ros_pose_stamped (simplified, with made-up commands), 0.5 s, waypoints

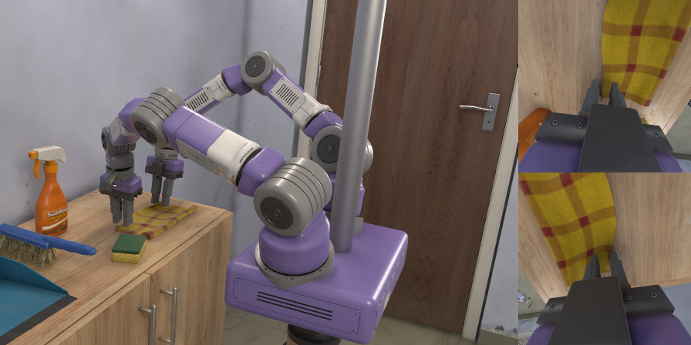R 546 -247 27, 2 14 -99, 100 -1 2, 22. L 557 -77 27, 2 -14 -99, -100 0 -2, 22. Camera -289 1208 668, 33 -89 -31, -92 -38 8
right_pose: {position: {x: 0.5459, y: -0.2466, z: 0.0272}, orientation: {x: -0.708, y: -0.702, z: -0.057, w: 0.042}}
right_gripper: {position: 0.0224}
left_pose: {position: {x: 0.5569, y: -0.0767, z: 0.0275}, orientation: {x: 0.703, y: -0.707, z: 0.056, w: 0.042}}
left_gripper: {position: 0.0223}

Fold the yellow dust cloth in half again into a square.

right_pose: {position: {x: 0.5716, y: -0.2472, z: 0.0528}, orientation: {x: -0.723, y: -0.684, z: -0.095, w: -0.001}}
left_pose: {position: {x: 0.5753, y: -0.0648, z: 0.0567}, orientation: {x: 0.702, y: -0.706, z: 0.095, w: 0.000}}
